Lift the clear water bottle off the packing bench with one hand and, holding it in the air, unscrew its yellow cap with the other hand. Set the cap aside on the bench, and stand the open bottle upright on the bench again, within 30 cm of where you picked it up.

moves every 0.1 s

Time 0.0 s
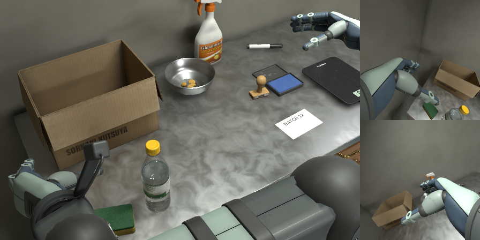C544 R559601420403526499499500600081t513490603i518589604m503590605r489590602e666615394 L457603332511553584599498489081t513510603i518411604m503411605r489410602e536579302

R500499499 L500500499
Rm500499500
Ri498500500m500484499r500491501
Ri496500500m500463488r500464495
Ri496500500m501454468r502447472 L501499498
Rm502466464r502458456
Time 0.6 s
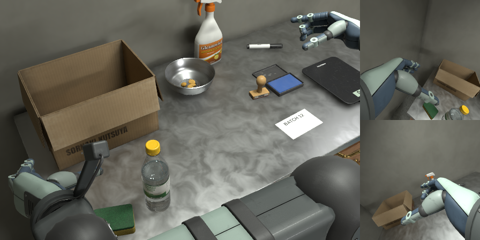C544 R559601420403526499499500600064t513490603i514589604m504544583r490542586e666615394 L457603332511553584599498488081t513510603i518411604m503411605r489410602e536579302

Rm501485474r502482465
Rr501497483
Rm500499494r500499494
Ri499499500r500500495
R499503498500499500500t500503501i499496501 L501507501502501500500
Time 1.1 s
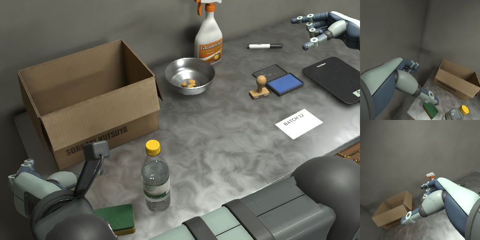C544 R559601420403526499499500600059t513490603i513586605m505536563r492533556e666615394 L457603332511552584599498488081t513510603i518411604m503411605r489410602e536579302

R497507498500497500500t500507501i500493501 L502518505505503499500
R494513498500494500500t500510501i500496500 L503532510508506497500
R491518498500492499500t500506500i500500499 L504544514511509496500e474500489
R489521498500492499500t500505500 L504551516513510496500e465501480
R488521497500492499500t500504500i500503498 L505553516514510496500e455505474
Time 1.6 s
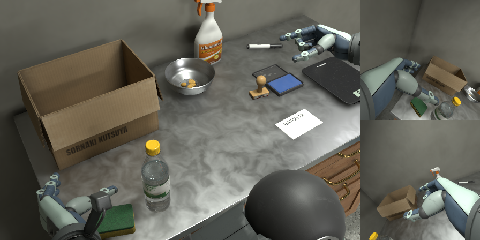C544 R554610419405527487487500599044t513500604i513577607m505536563r491533555e667620396 L459624340527534590596496473081t513510603i518411604m503411605r489410602e525579298

R489520496501491499500i500503498 L506553516513510496500e447511471
R488520496501491499500i500504498 L506552517512509496500e440520467
R488520496500492499500t500511500i500496500m500500498r500500499 L507551518511509497500e436531472
R487520496500493499500t500501500i500507498m500500499r500501500 L508552519511509497500e434543473
R486518497500493500500i500505498 L508551519510508497500e438552477
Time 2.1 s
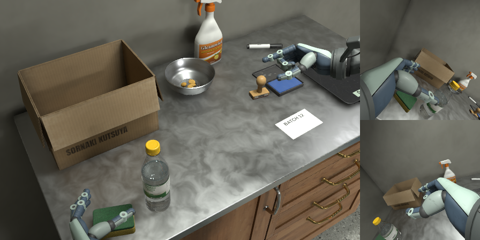C544 R548621417408529474473500596035t513507605i513574608m505536562r491534555e666625400 L463650350543513589590497457081t513510603i518411604m503411605r489410602e492593281

R485517496500494500500i500506498r500500501 L509550519509507497500e444560482
R486515495500495500500i500503498 L509546517507506498500e456559481
R487512494500496500500i500503498 L508539515505504499500e468555485
R490507495i500504498 L507530511503502499500
R492504496500499500500t500505500i500503499 L507521508
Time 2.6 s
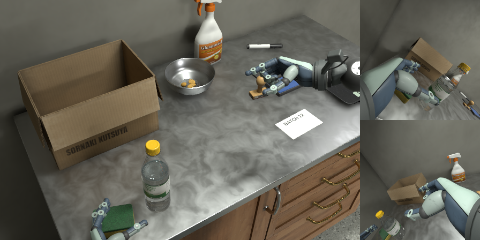C544 R540628415410529467465499594041t513503604i513577607m505536562r492534556e661627404 L467673359552500586586500448081t513510603i518411604m503411605r489410602e470623273

R496502497t500521499i500486501m500500499r500500498 L505512505
Rt500499500i500507498m500500501r500500499 L503504502500500500500
Ri500508498
Ri500512497r500500501 L501499499
Ri500506498
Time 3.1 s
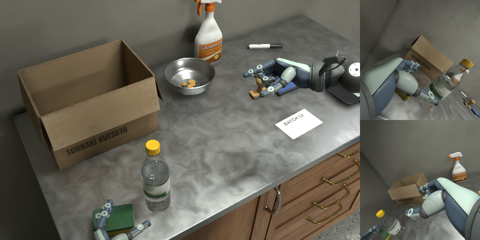C544 R539629414411530466464500593039t513505605i513576607m505536563r492534555e659627404 L468676361552500586586500448081t513510603i518411604m503411605r489410602e469627273

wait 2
R502499499t500505500i500502499m500500499 L502499499
Rt501522498i500485501m500500498r500500498
Rt502537493i501468498m501500497
Rt499492500i499510497m500500501r500500501
Ri499520497r500500501
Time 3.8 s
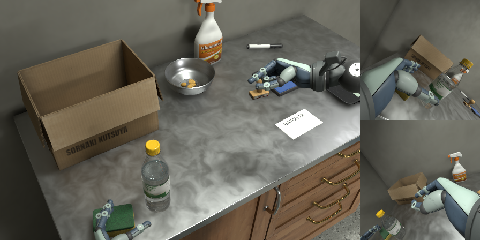C544 R539629414411530466465500593003t514529602i514553608m505536561r492534554e660627404 L468676361552500586586499448081t513510603i518411604m503411605r489410602e469627273

Rt499480502i499517498r500500501
Rt500511499i500485497
Rt500513500i500485499 L503498502
R502498499t500506500i500494499 L507497511
Rt500495500i500505500 L512495521
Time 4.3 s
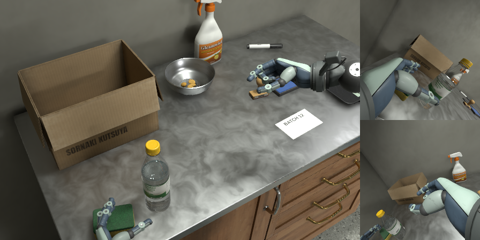C544 R539629414411530466465500593017t512518605i512560606m505536563r492534555e660626404 L469676363552500586586500448081t513510603i518411604m503411605r489410602e469627274

R501497500t500491500i500509500 L517495528
R501497500t500489500i500510500 L520496533
R501497500t500490500i500510500 L521498534
R501497499 L521499532
R501497499 L518499527
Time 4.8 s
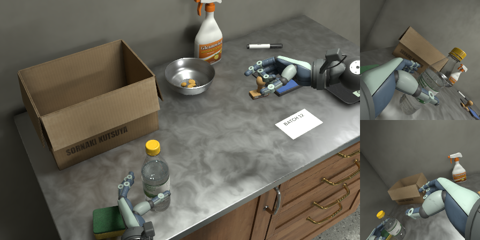C544 R539627415411530466465500594038t512505605i512575606m505536563r492534555e659626404 L479675380552500586586499448081t513510603i518411604m503411605r489410602e466630285

L515499520
R501498499 L511499514
L507499509
L503498504
R501499499
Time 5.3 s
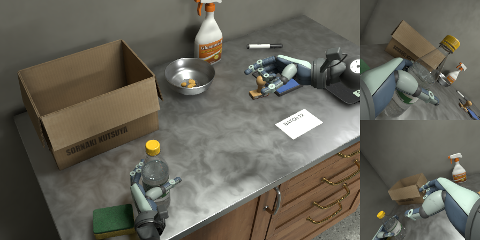C544 R539627415411530466465500593040t512503605i512575606m505536563r492534555e659626404 L484674388552500586586499448081t513510603i518411604m503411605r489410602e466631293

L501499499
hold
Lt500498501i500502501m500502500r500502500
L501499500t500496501i500505501m500505500r500505500
Lt500496501m500505500r500505500
L502499500t500495500i500505500m500505500r500505500
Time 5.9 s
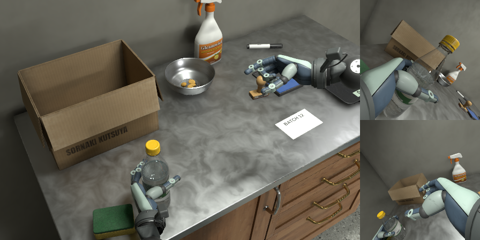C544 R539627415411530466465500593040t512503605i512575606m505536563r492534555e659626404 L484674388552500586586499448078t513506604i518416605m503415605r490415602e466631293

L502499500t500494500i500505500m500505500r500505500
Lt500495500i500505500m500505500r500505500
L501500500t500494500i500505500m500505500r500505500
Lt500494500i500505500m500505500r500505500
L502499500t500495500i500505500m500505500r500505500
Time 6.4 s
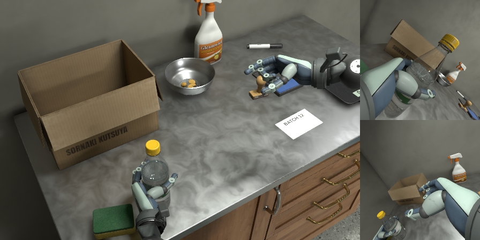C544 R539627415411530466465500593040t512503605i512575606m505536563r492534555e659626404 L484674389552500586586500448061t513497604i518424605m503423605r490423602e466631294

Lt500495500i500499500m500505500r500505500
Lt500495500m500505500r500505500
Lt500495500m500505500r500505500
Lt500495500m500505500r500505500
Lt500495500m500505500r500499500
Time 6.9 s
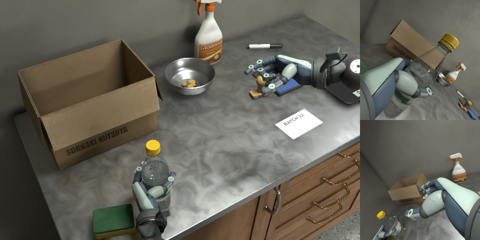C544 R539627415411530466465500593040t512503605i512575606m505536563r492534555e659626404 L485674389552500586586500448052t513491604i518422605m504431605r490429602e466631294

Lt500501500m500505500r500499500
Lt500499500i500501500m499500500r500501500
Lt501482498i500511501m500504499
Lt502465491i499520499m500509498r500505500
Lt503459486i499524498m501513497r500507499
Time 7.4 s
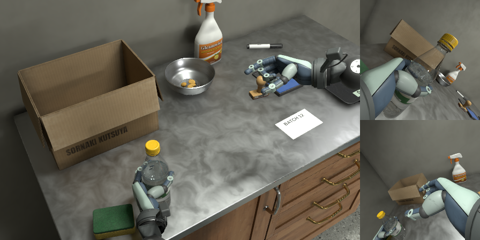C544 R539627415411530466465500593040t512503605i512575606m505536563r492534555e659626404 L485674389552500586586500448044t513486604i517427605m503432605r490429602e466631294

Lt503463487r500508499
Lt503462486i500521497m500515496r500508499
Lm500515496
hold
R501499498500501500500 L502496500
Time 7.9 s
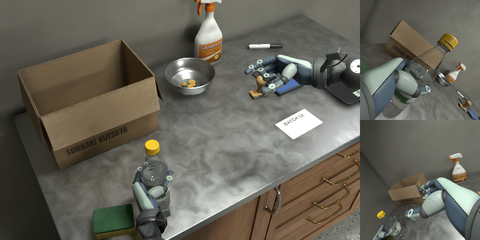C544 R539627415411530466465500594040t512503605i512576606m505536563r492534555e659626404 L485674389552500586586499448039t513485604i517432604m503434605r489431602e466631294

R502499496500503500500 L504490501
R502499492500507500500 L508479504
R502500489500510500500 L513470506
R501500487500512500500 L524468511
R499501485500515500500 L536475518
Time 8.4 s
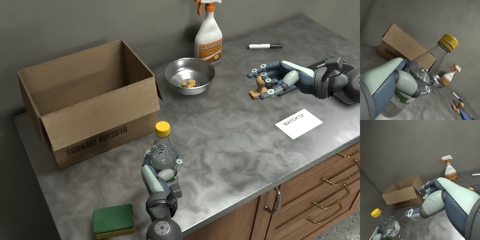C544 R539627410406530482481500598040t512503605i512576606m505536563r492534555e657620402 L492662394551500586586499449039t512484604i517432604m503434605r489431602e470622295

R495503485500517500500 L543485524500499501500
R490504486499517500500 L546493526
R485504488500514500500e450466487 L543497524500498500500
R482504490500510500500 L537498520
R484504494500506500500 L530499515500499500500
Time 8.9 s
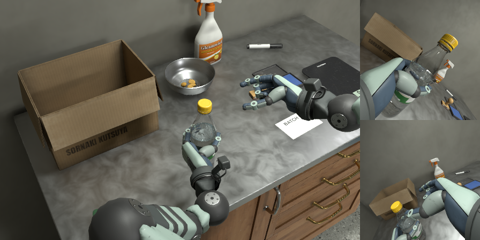C544 R531629405405530506506500600040t512503605i512576606m505536563r492534555e635602396 L514660407549500587587500451039t512484604i517432604m503434605r489431602e478618317

R488503497500503500500 L523499510500499500500
R493502499 L515499505500499501500
hold
L501499499i500518498r501508499
L500499498500500500500
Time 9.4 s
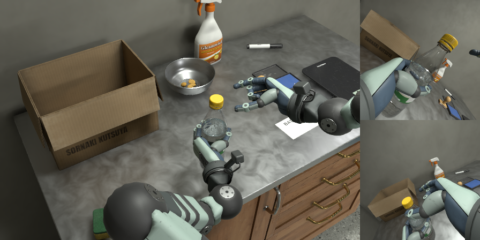C544 R528630405405530508508500600040t512503605i512576606m505536563r492534555e628600395 L519660410548500588588500452039t512484604i517432604m503434605r489431602e482618323

L501499498
hold
hold
hold
L501500497
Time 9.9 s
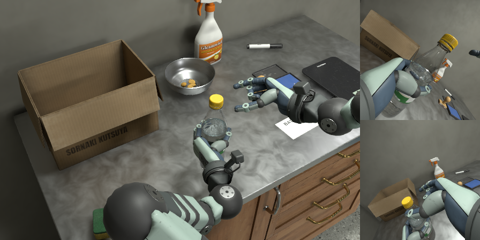C544 R528630405405530508508500600040t512503605i512576606m505536563r492534555e628600395 L519660410548500588588500452039t512484604i517432604m503434605r489431602e482618323

hold
L501500498
hold
hold
R493502500
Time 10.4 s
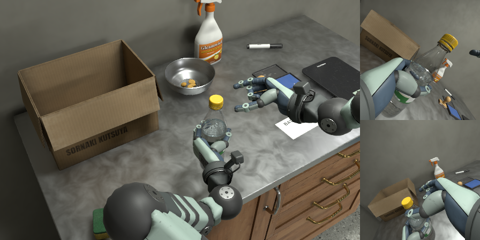C544 R528630405405530508508500600040t512503605i512576606m505536563r492534555e629600395 L519660410548500588588500452039t512484604i517432604m503434605r489431602e482618323

R484505501t500503500i500497500
R478506502
R478506501t500503500i500497500
R483505500t500503500i500497500
R490503500i500497500
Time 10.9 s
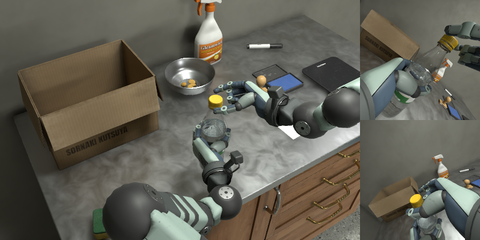C544 R517634407405530508508499600034t512507605i512571606m505536563r492534555e619601395 L519660410548500588588500452039t512484604i517432604m503434605r489431602e482618323

R496501499t500502500i500497500
Rt500503500i500496500
R502499499i500496500 Lt505462485
Rt500503500i500496500
Rt500504500i500495500
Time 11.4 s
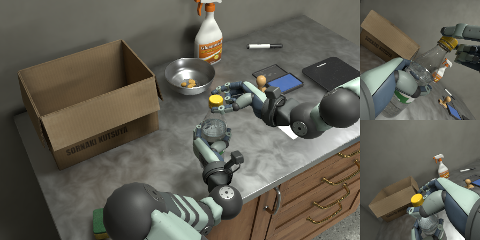C544 R516634407405530508508499600028t512511605i513566606m505536563r492534555e617602395 L519660410548500588588500452039t513484603i517431604m503434605r489431602e482618323

Rt500504500i500495500
R501499498t500504500i500494500
Rt500504500i500494500
Rt500505500i500493500
Rt500505500i500498500
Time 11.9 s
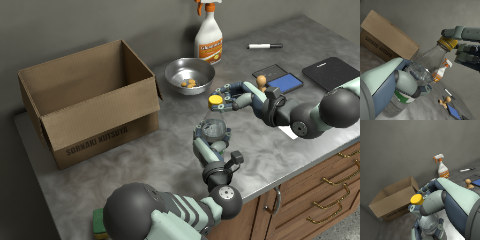C544 R516634407405530508508499600018t513517605i513559606m505536563r492534555e617602395 L519660410548500588588500452039t513484603i517432604m503434605r489431602e482618323

Rt500505499
Rt500503499i500500499
Rt501515496i502479494m500500498r500500499
R500500498t503529489i506465485m500500497r500500497
R499500498t505538482i509459477
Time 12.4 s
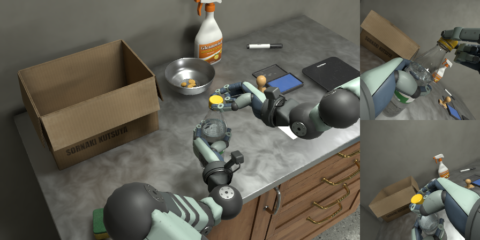C544 R516634407405530508508499600013t512520604i512556605m505536560r492534553e617602395 L519660410548500588588500452039t512484603i517432604m503434605r489431602e482618323

R499500499i508461478m500500497r500500498
R499500499499500500500t505538481i508462478r500500498
Rm500500497r500500498
R500500498t505537482r500500498
Rt505535483i508461477m500500497r500500498
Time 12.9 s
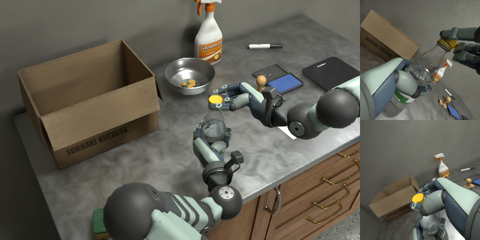C544 R515634407405530508508500600011t512523603i513556605m505536556r492534550e616602395 L519660410548500588588500452039t513484603i517432604m503434605r489431602e482618324

R500500499
Rm500500498r500501498
R501500499500498500500 L502499498500502500500
R501499499500495500500m500501498 L502499498500505500500
R502499499500492500500 L501500498499507501500
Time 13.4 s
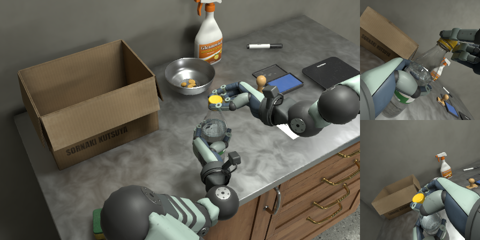C544 R515634407405530502503500600010t513524603i513555605m505537553r492535548e618603397 L519660409553499585585500447039t513484603i517432604m503434605r489431602e481618322

R502499499500488501500i508463478r500501499 L501500498499510501500
R502499499500485501500 L501499498500514500500
R502498499500483500500 L501499499500516500500
R502498499500479500500 L500499499500519500500
R502498498500474501500 L500499498499523500500t506463486m501515495r500508499
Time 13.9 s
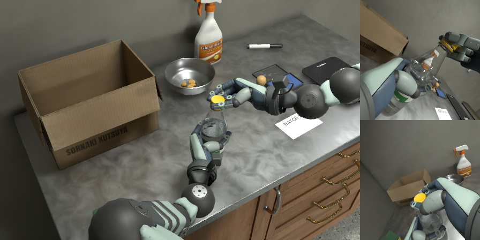C544 R515635406408530477476501597007t514525603i513552604m505537550r491536547e632614405 L520660409572500569569500428038t511484603i518432604m503434605r490431602e478618316

R502497498501471501500i507467480m500501503 L501499498499526500500
R502497499501471501500 L500499499499527500500
R502497499500470501500 L500500498499528499500
R502497498500470500500e493518508 L499500498500527499500t507465487m500511496r500507499
R501498498500470500500t501534482i506470482 L499500499500527500500
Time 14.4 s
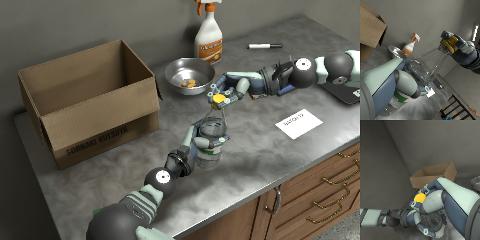C544 R516634405435530430427500568007t515524604i514549603m505538549r491536547e637626411 L521660406597499523523501403036t512483603i518432604m503437604r489433601e476622317

R501498498499470500500 L499500499499527500500
R501498498499471500500 L499499499499526500500
R500498498499472500500 L500498498500526499500
R501499497500474500500 L500498498500524499500e503551523
R501500498500478500500 L500499498500520500500
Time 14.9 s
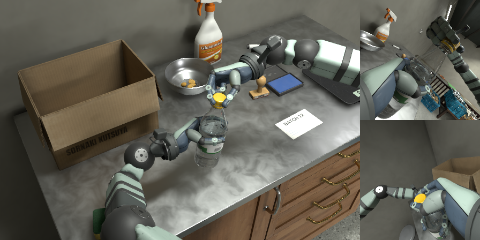C544 R517634405478531407403499523007t513524604i514549604m505538549r491536547e622630412 L521660405597500476476500403036t513483603i518432604m503438604r489434601e477641328

R501500498499482500500 L500498498500516500500
R501500497499484499500 L501498498500514500500e515549518
R501500498499484499500 L500498499500514500500e516545517
R501500498499486499500 L499498498501513499500
R501500497498491499500
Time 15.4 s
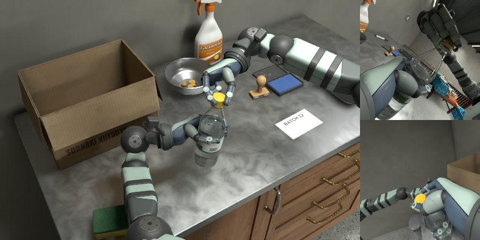C544 R517634405504531405400500495007t512524604i514549604m505538549r491536547e604633409 L520660404588500452452499412036t515483603i517431604m503438604r489435601e483662337

L501498497500502499500
R502499497499500500500
hold
Rt505535482i506471483r500501500
Rt504526489i504479489m500500502 Lt502465487i500519498r501506500
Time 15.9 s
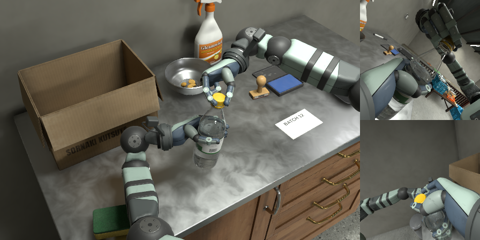C544 R518634404505531405400499494007t512524604i514549604m505538549r491536547e602634408 L520660403588500452452498412035t515483603i517431604m503438604r489435601e484663337

R501501498499502499500t501508498i501493498m500500501r500499500 L502497499501499499500
R502501498499503499500t500499500i500500499r500499500 L502497499501497499500
R503500499499504499500i500501500 L502496499501496500500
R502499499499505499500 L502497499501496500500
R502499499500506499500t499500500 L503497499501495499500
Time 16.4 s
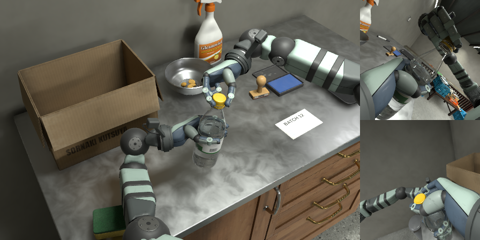C544 R517634405500530405400500500012t512521604i513552604m505539550r492535547e605633410 L520660404590500457457499410035t514483603i517431604m503438604r489435602e482661336

R502499500500508500500t500498500i500502500m500499501r500500501 L503497499501493499500
R502499500500512500500t500494500i500508500m500500503r500499503 L503497499501490500500e489475489
R503498500501516499500t500491500i499515500m500497507r500499504 L503497498501487500500
R504497499502522499500t500491500i499518500m500497509r500499505 L503497498500481500500e486454477
R504498499502529499500i499510500m500499508r500499505 L503498499500473500500
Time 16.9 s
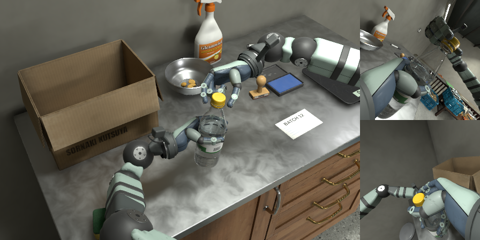C544 R517634406472532410405500530028t512511604i512569605m505535558r492534552e620630412 L521660405598499482482500402035t512483603i517432604m503438604r489435602e476643328

R505498498502533499500i500503500m500500507 L502500499500468501500
R506498498502534499500i500499501m500501508r500500502 L501500499499468501500
R504499497502534498500m500502507 L501500500499468501500
R502500496502535497500m500502505e517485492 L501500501499468501500
R502500495502535497500t500500501m500502502 L501499500499468501500
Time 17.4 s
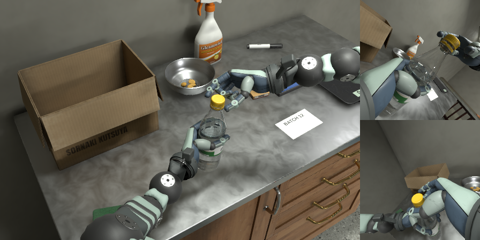C544 R518634407425536445442501581031t512509604i512569606m505538568r492534555e639622409 L521660407591500542542500409035t512483603i517432604m503438604r489434602e474624314

R502500495502535498500m500500499 L501498500499469501500
R501501494501534497500 L502498500499469500500
R500500495500534497500m500499498 L502498501500469500500
R500499496501531498500m500499498 L501499500500473500500
R499499497501525498500m500499497 L501498500500478500500t504466488r500508498
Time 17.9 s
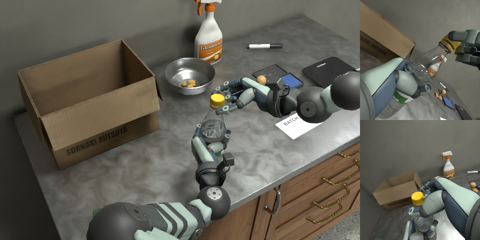C544 R518634406409540498498500600031t512510605i512569606m505537566r492534555e626603397 L519660409556501583583500444035t513483603i517432604m503438604r489435602e477621317

R500498498501516499500m500499497 L501498500500486500500
R501498499500507500500 L502499500500494500500
R502499499500502500500
Rm500500499
hold
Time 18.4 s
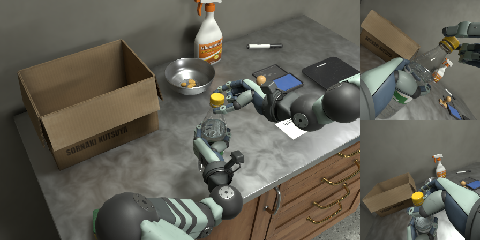C544 R517634407409541507508500600031t512510605i512569606m505537563r492534555e619597391 L519660410548500588588500452035t513483603i517432604m503438604r489435601e479622322

L501499498
R501500500t500501500i500498500
R500500503t500504500i500495500
R499501505
R499501503t500504500i500495500
